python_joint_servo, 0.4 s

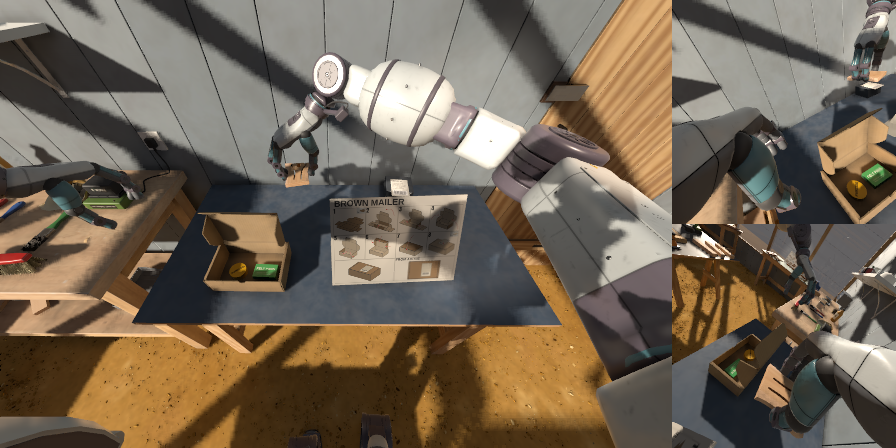R joints 94 23 -76 86 103 -71 -40, 680 112 1134, 0 -1 -100, -15 99 0, 55, tips 21 19 153, 30 95 155, 6 94 154. L joints 47 106 -49 114 119 -28 -9, 535 525 1133, 9 -27 -96, -98 17 -14, 69, tips 22 -13 154, 30 -102 155, 6 -103 155. Torso joints 541. Base. Head 0 49. Camera 142 1 1517, 66 0 -75, 0 -100 0
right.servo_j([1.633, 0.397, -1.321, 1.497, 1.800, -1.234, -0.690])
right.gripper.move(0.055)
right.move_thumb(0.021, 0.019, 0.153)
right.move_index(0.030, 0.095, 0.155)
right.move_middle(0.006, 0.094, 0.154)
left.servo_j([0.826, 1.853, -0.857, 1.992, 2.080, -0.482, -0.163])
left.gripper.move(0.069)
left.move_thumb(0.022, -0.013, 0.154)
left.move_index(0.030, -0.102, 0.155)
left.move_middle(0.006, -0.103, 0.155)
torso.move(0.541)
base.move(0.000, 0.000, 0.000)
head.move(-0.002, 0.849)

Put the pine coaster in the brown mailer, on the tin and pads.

right.servo_j([1.632, 0.400, -1.320, 1.499, 1.801, -1.234, -0.691])
right.gripper.move(0.040)
right.move_thumb(0.022, 0.036, 0.151)
right.move_index(0.030, 0.085, 0.154)
right.move_middle(0.006, 0.087, 0.153)
left.servo_j([0.823, 1.854, -0.853, 1.995, 2.075, -0.481, -0.156])
left.move_thumb(0.022, -0.012, 0.153)
left.move_middle(0.006, -0.102, 0.155)
base.move(-0.015, 0.052, 0.001)
head.move(0.001, 0.848)
